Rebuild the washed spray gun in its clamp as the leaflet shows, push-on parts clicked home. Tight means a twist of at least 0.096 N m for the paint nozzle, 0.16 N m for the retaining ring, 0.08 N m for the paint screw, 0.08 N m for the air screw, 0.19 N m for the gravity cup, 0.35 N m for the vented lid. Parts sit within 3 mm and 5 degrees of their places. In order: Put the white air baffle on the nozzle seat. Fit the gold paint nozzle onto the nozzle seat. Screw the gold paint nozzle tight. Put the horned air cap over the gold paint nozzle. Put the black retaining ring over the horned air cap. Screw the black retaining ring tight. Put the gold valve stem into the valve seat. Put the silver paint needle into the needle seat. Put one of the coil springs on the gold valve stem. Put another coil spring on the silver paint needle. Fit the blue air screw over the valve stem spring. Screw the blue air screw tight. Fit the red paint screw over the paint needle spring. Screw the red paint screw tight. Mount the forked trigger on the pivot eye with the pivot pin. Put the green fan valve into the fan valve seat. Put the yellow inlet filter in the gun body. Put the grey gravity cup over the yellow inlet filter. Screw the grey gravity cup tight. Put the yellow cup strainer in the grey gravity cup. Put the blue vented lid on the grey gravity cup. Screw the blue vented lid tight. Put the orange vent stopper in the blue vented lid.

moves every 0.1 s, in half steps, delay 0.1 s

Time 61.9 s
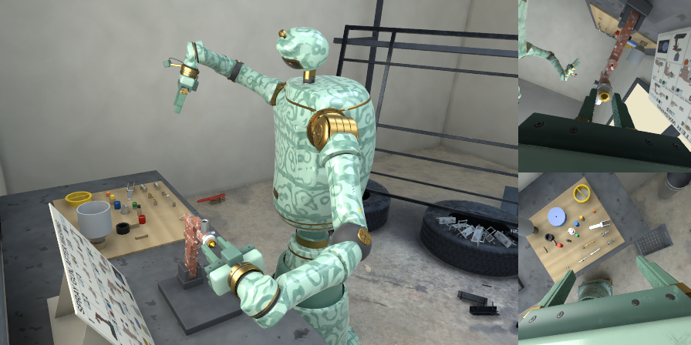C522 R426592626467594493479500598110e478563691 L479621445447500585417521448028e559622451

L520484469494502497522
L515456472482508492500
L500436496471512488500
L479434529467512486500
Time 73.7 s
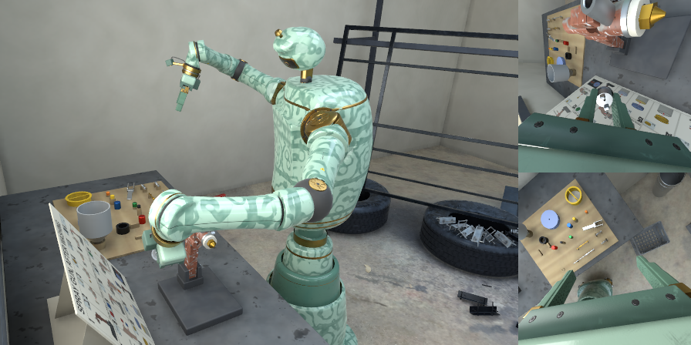C522 R427592628466594494481499598110e478563691 L455626437468575558536566434026e538592439

hold
hold
hold
L503500496
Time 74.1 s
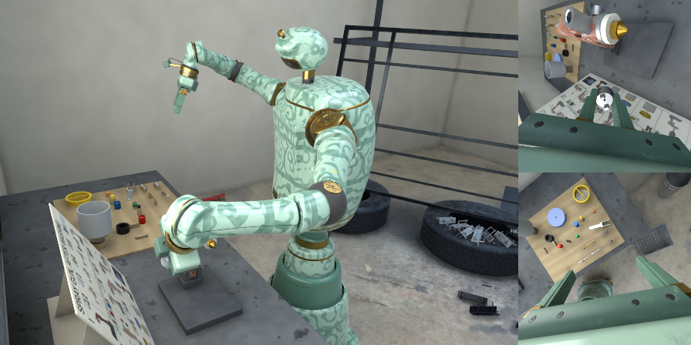C522 R426593626467594493480500598110e478563690 L457626436467576557537566434026e538592439

hold
hold
L501498502515466474500
L502500499531430447500
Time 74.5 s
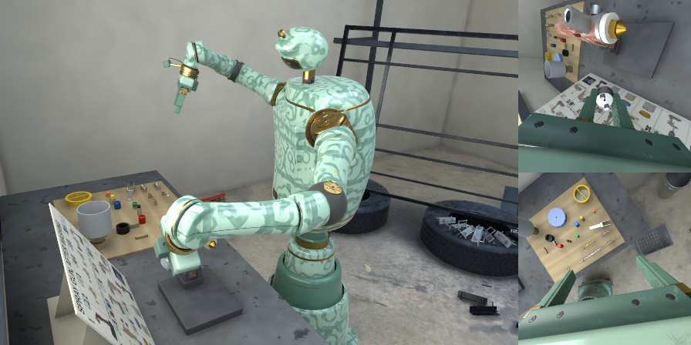C522 R426593626467594493480500598110e478563690 L457626436467575557541566437026e538592439

L502500499534420441500
L505498502535424443500
L522496502536452470500
L538496500536480499500
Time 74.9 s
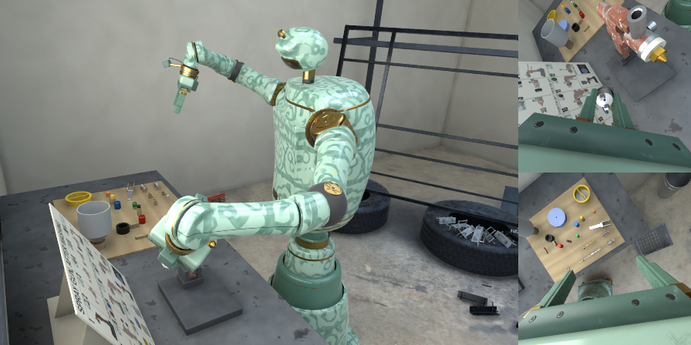C522 R426593626467594493480500598110e478563690 L458626436466574558587548490026e541593439

L551494498536492513500
L554492496535494515500
L555492493536494513500
L555492493536494513500
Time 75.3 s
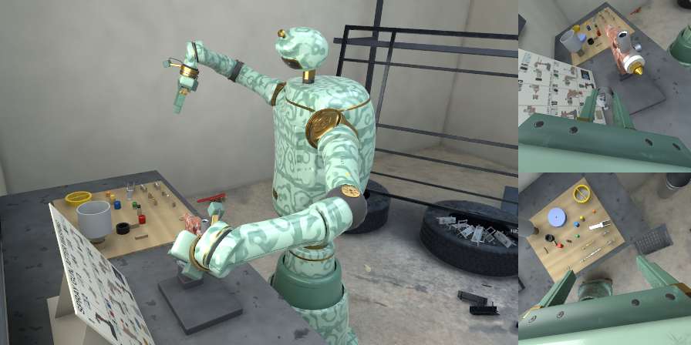C522 R426592626467594493480500598110e478563690 L469625435457553573583554510026e552593438

L556490495535496515500
L555490498536496513500
L547490507536496513500
L536490517536498513500
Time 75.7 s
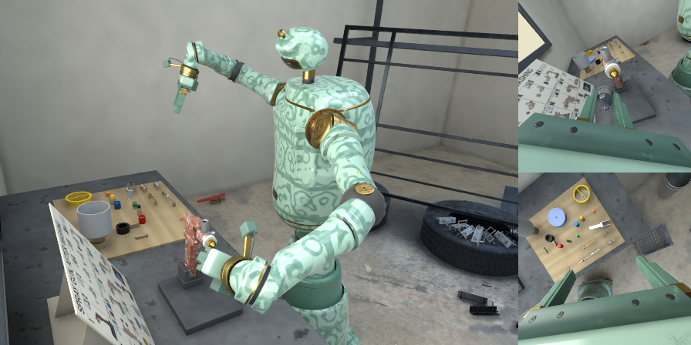C522 R426592626467594493480500598110e478563690 L481623434450527582577556529026e560592437

L518490522536500513500
L501492522533500512500
L496494514522500507500
L498496505508500502500
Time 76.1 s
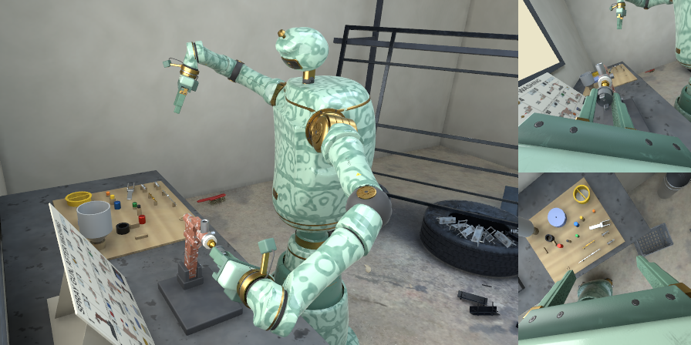C522 R426592626467594493480500598110e478563690 L483621438448501586573554543026e560596438

L501498502
hold
hold
hold
L502500499
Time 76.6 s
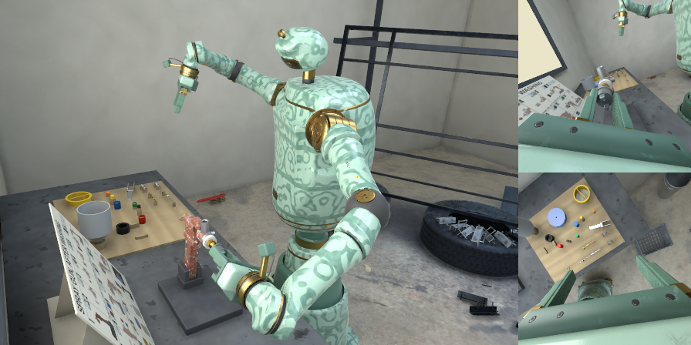C522 R426592626467594493480500598110e478563690 L483621439448500586572553544026e560596438

hold
hold
hold
L495500512
L489502522500502500500
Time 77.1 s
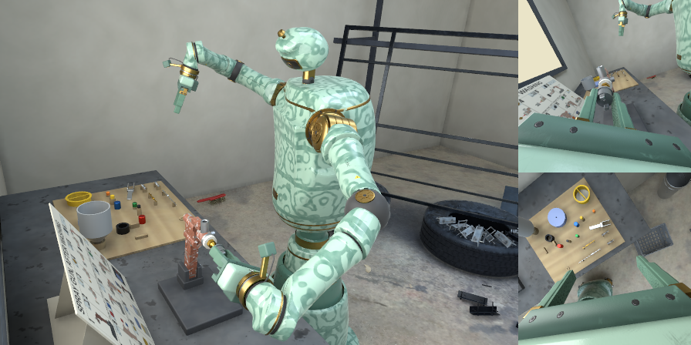C522 R426592626467594493480500598110e478563690 L483621439448500586572553544026e561596438

L488502520
L491500514
L495498512
L495498512
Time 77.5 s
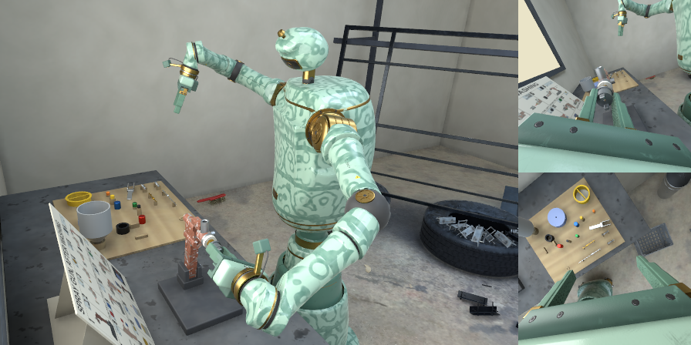C522 R426592626467594493480500598110e478563690 L481622443449500586573553543026e561595438

L493500513
L494500510
L497500506
hold
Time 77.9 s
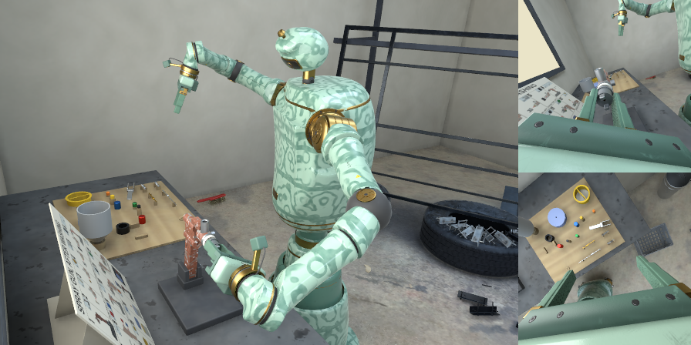C522 R426592626467594493480500598110e478563690 L480622445449500586573553543026e561595438

hold
L497498504
L495498507
L497500506
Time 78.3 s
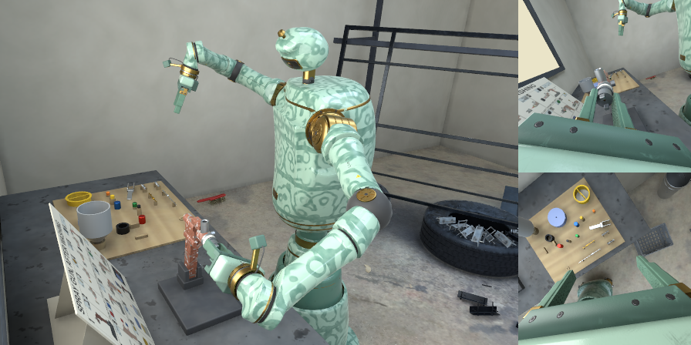C522 R426592626467594493480500598110e478563690 L479622446449500586573553543026e561595438

hold
hold
L497500504
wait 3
L495500507
L494500510
